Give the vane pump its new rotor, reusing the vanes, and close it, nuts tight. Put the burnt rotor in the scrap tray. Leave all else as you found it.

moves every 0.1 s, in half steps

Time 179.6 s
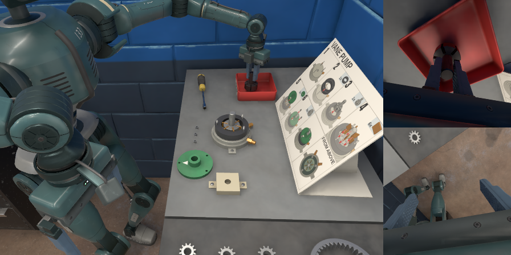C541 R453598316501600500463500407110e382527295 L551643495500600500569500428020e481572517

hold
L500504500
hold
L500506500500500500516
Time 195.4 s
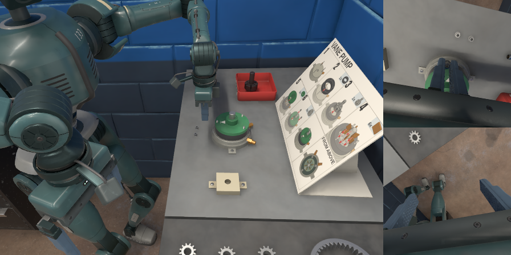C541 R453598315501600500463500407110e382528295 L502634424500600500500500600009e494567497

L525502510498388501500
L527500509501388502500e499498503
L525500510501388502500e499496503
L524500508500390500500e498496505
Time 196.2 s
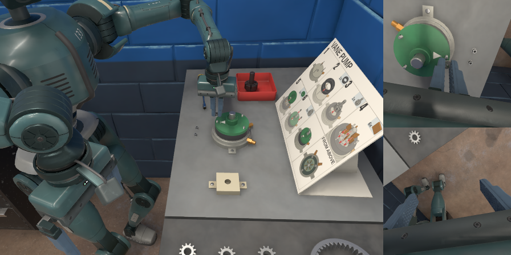C541 R453598316501600500463500407110e382528295 L511634427500600500401500517009e493568499

L503500501500482500500
hold
L500500500
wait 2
L500504500
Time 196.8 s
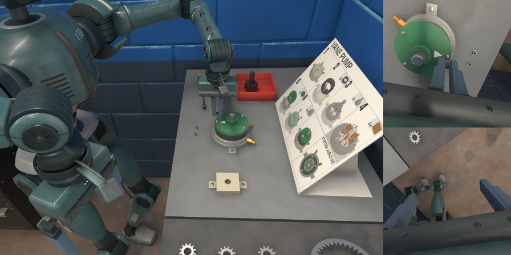C541 R453598315501600500463500407110e382528295 L511634427500600500401500512009e493568499

L500510500
L499516498
L499520498
L500518500
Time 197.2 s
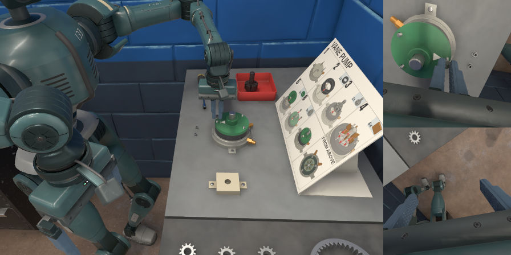C541 R453598315501600500463500407110e382528295 L511637427500600500401500512009e493569499

L500512500
L500508500
L500508500
L500510500
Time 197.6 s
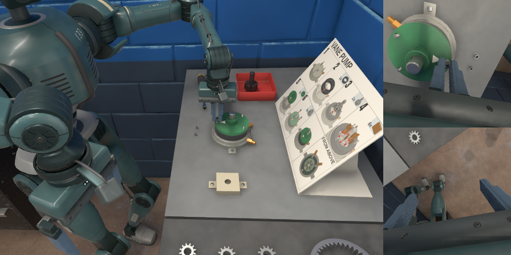C541 R453598315501600500463500407110e382528295 L511639427500600500401500512009e493570498

L500510500
hold
hold
L501506502500548500500e500494500
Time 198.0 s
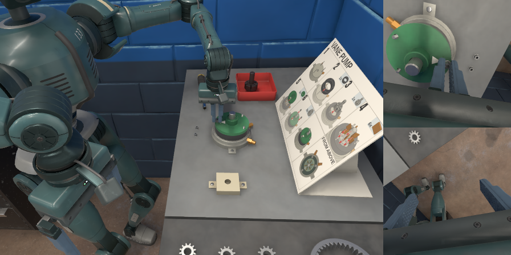C541 R453598315501600500463500407110e382528295 L511640427500600500401500517009e493571498

L501506502500596500500
L501506502501612497500
L501504502501616497500
Re501500502 L503504501500616500500e501496497
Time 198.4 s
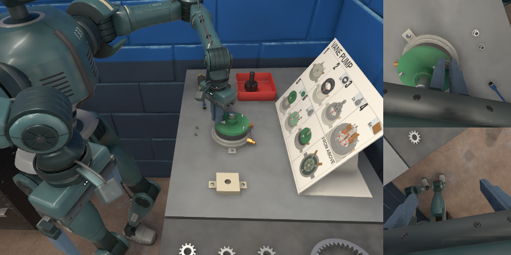C541 R453598315501600500463500407110e382528295 L511640427500600500448500585009e493570498

L503504501500616500500
L502504499499616498500
L502504499499616498500e499498503
L502504499499616498500
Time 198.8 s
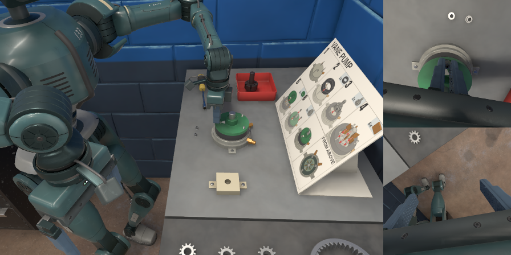C541 R453598316501600500463500407110e382528295 L511640427500600500532500595009e493570498

L502504499499618498500
L502504499499616498500e500498500
L502504499499616498500
L502504499499616498500
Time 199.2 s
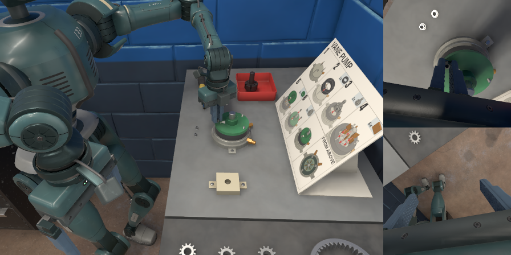C541 R453598316501600499463500407110e382527295 L511640427500600500593500536009e493569498

L502504499499616498500e501496496
L501504497499616498500
L501504497501616497500
L499502498499616498500
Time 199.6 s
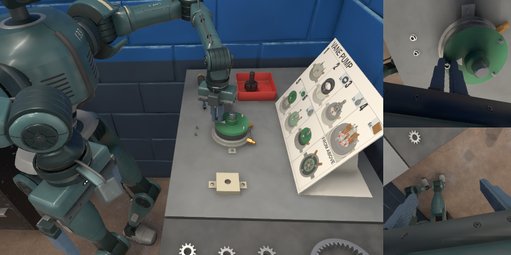C541 R453598316501600500463500407110e382528295 L511640427500600500587500451009e493569498

L499502498499616498500e500498500
L499502498499616498500
L499502498500616500500
L499502498500616500500e500496500
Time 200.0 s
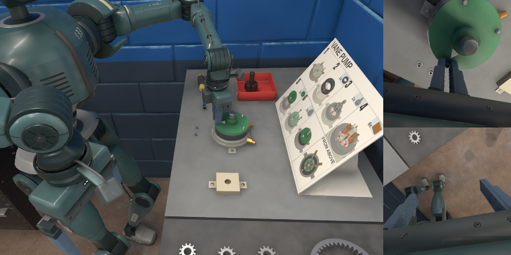C541 R453598316501600499463500407110e382528295 L511640427500600500518500402009e493569498

L500502500499616498500
L500502500499614498500
L500502500500614500500e500498500
L500502500500614500500
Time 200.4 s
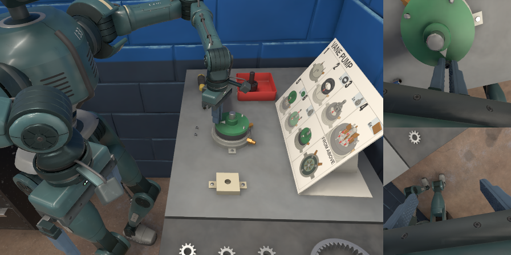C541 R453598315501600500463500407110e382528295 L511640427500600500436500423009e493569498

L500502500500606500500
L500502500500568500500
hold
hold
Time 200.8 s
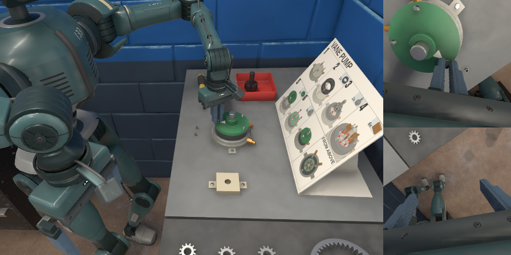C541 R453598315501600500463500407110e382528295 L511640427500600500411500455009e493569498

hold
L500502500500500500510
L500502500500500500508
hold
hold
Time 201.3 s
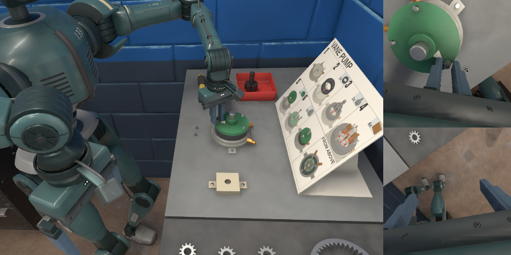C541 R453598315501600500463500407110e382528295 L511641427500600500410500455017e493569498

L500498500500472500500
L500498500500426500500e499494503
L500500500500396500500
L500500500500388500500
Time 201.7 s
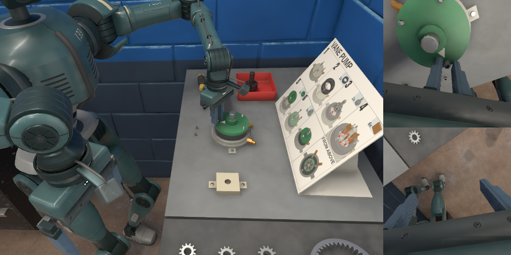C541 R453598315501600500463500407110e382528295 L511640427500600500441500419017e493569498

L500500500500386500500e500496500
L500500500501386502500
L500500500499386503500
L500500500500386500500
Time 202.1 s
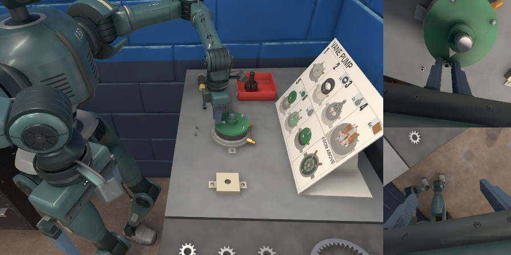C541 R453598315501600500463500407110e382528295 L511640427500600500524500403017e493569498

L500500500500386500500e500498500
L500500500501386502500
L500500500501386502500
L500502500500386500500e500500500
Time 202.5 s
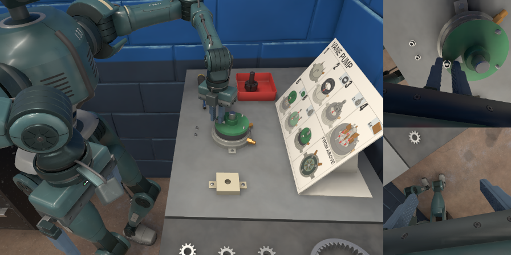C541 R453598315501600500463500407110e382528295 L511640427500600500590500456017e493569498

L500500500500386500500
L500498500499386503500
L500500500499386503500e499500503
L500500500500386500500
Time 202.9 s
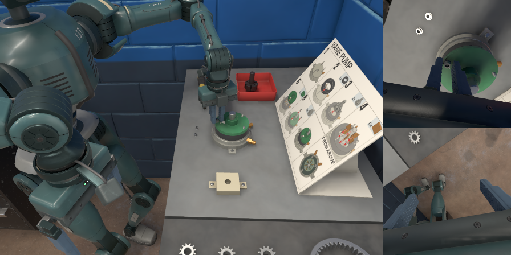C541 R453598316501600500463500407110e382528295 L511640427500600500592500540017e493569498

L500500500500386500500
L500500500501384502500e500498500
L500500500501386502500
L500500500500386500500
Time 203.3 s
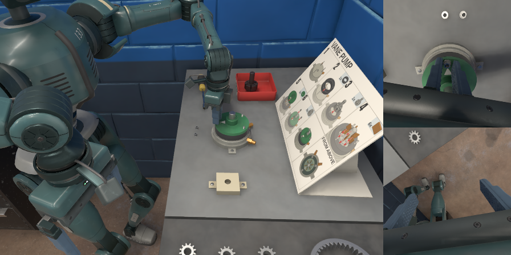C541 R453598316501600500463500407110e382528295 L511640427500600500528500596017e493569498

L500500500500386500500
L500500500499386503500e499498503
L500500500499386503500
L500500500500386500500
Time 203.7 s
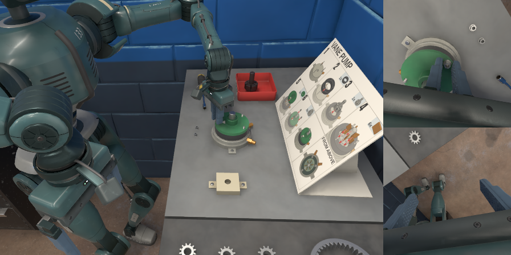C541 R453598315501600500463500407110e382528295 L511640427500600500444500583017e493570498

L500500500500412500483
L501500502500458500500
L500500500500490500500
hold
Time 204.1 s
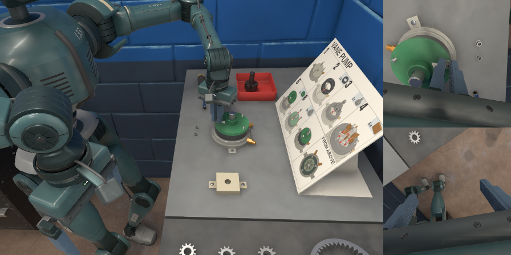C541 R453598315501600500463500407110e382528295 L511640427500600500416500554010e493571498

L500500500500526500500
L500500500500572500500e499494498
L500500500499604498500
L502500499499614498500
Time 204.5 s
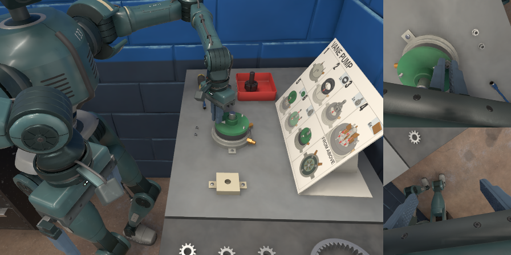C541 R453598315501600500463500407110e382528295 L511640427500600500450500586009e493570498

L502500499500614500500e501494497
L502500499499614498500
L502500499499616498500
L502500499499614498500e500498500
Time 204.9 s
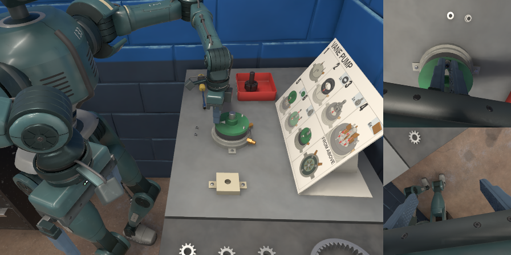C541 R453598316501600499463500407110e382528295 L511640427499600500535500594009e493570498

L502500499499614498500
L502500499499614498500
Re501500502 L502500499499614498500e501496497
L502500499499614498500
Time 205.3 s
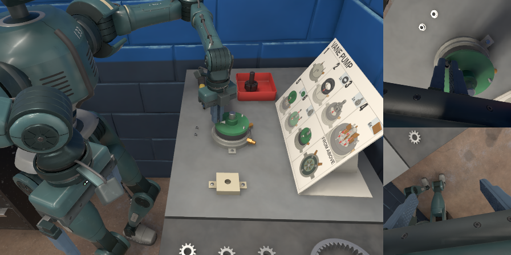C541 R453598316501600500463500407110e382527295 L511640427499600500594501534009e493569498

L502500499499614498500
L502500499499614498500
Re501500502 L500500500499614498500e500494500
L500500500499614498500
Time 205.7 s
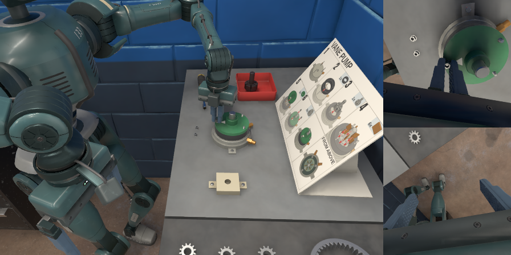C541 R453598316501600500463500407110e382527295 L511640427499600500587501450009e493569498

L500500500499614498500
L500500500499614498500e499498503
L500500500499614498500
L500500500499614498500
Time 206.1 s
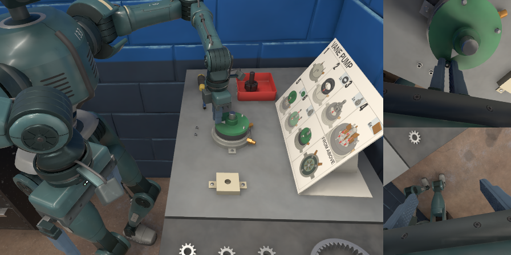C541 R453598315501600500463500407110e382528296 L511640427500600500517500401009e493569498

L500500500499614498500e499496503
L500500500499614498500
L500500500500614500500
L500500500500614500500e500496500
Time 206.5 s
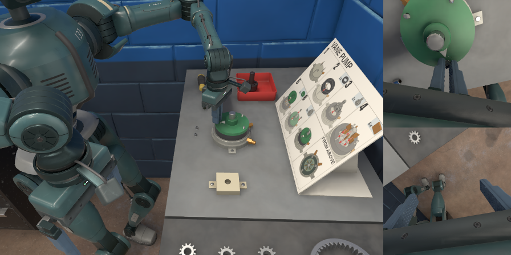C541 R453598315501600500463500407110e382528296 L511641427500600500436500423009e493569498

L500500500499588498500
L500500500499542498500
hold
hold
